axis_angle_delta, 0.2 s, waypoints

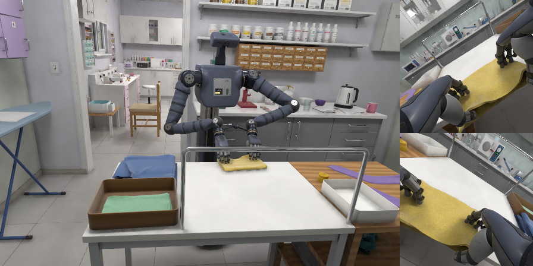R 420 -70 26, 8 13 -99, 98 -17 6, 72, tips 15 5 124, 22 89 126, 5 95 125, -13 90 122, -28 90 108. L 428 81 29, 26 -19 -95, -94 17 -29, 45, tips 16 -19 126, 21 -77 127, 3 -82 128, -14 -79 124, -30 -79 112. Base. Camera 1665 -623 614, -91 28 -31, 28 96 4

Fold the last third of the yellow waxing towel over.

right position: -0.4 0.1 -0.1; rotation: 0.41 0.83 0.39 0.4; gripper: 7.7; thumb: 0.0 -0.1 0.0; index: 0.0 0.1 0.0; middle: 0.0 0.6 -0.1; ring: 0.0 0.1 0.0; little: 0.0 0.2 0.0
left position: 0.4 0.1 0.0; rotation: 0.23 0.97 -0.04 2.3; gripper: 7.3; thumb: 0.0 1.7 -0.1; index: -0.1 -1.4 -0.2; middle: 0.1 -0.9 -0.2; ring: 0.2 -1.0 -0.2; little: 0.2 -1.3 -0.4
base: 0.0 0.0 0.0
